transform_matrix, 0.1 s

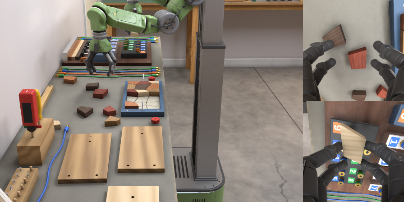R 271 -144 159, 0 0 -100, 98 19 0, 32, tips 18 -24 147, 18 25 147, -18 20 145, -18 -19 146. L 396 314 91, 0 1 -100, -96 29 0, 65, tips 19 40 146, 18 -41 147, -18 -41 147, -18 41 147. Base. Camera 183 2000 679, 0 -92 -40, -100 0 0
right matrix: -0.187 0.982 -0.004 0.271 0.982 0.187 0.000 -0.144 0.001 -0.004 -1.000 0.159; gripper: 0.032; thumb: 0.018 -0.024 0.147; index: 0.018 0.025 0.147; middle: -0.018 0.020 0.145; ring: -0.018 -0.019 0.146
left matrix: -0.290 -0.957 0.003 0.396 -0.957 0.290 0.005 0.314 -0.006 -0.001 -1.000 0.091; gripper: 0.065; thumb: 0.019 0.040 0.146; index: 0.018 -0.041 0.147; middle: -0.018 -0.041 0.147; ring: -0.018 0.041 0.147
base: 0.000 0.000 0.000

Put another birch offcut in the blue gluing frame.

right matrix: -0.179 0.984 -0.005 0.271 0.984 0.179 -0.001 -0.142 -0.001 -0.005 -1.000 0.159; gripper: 0.017; thumb: 0.018 -0.018 0.145; index: 0.016 0.019 0.146; middle: -0.018 0.020 0.147; ring: -0.018 -0.021 0.146
left matrix: -0.290 -0.957 0.002 0.396 -0.957 0.290 0.002 0.316 -0.002 -0.002 -1.000 0.090; middle: -0.018 -0.040 0.147; ring: -0.018 0.040 0.147
base: 0.000 0.022 0.000
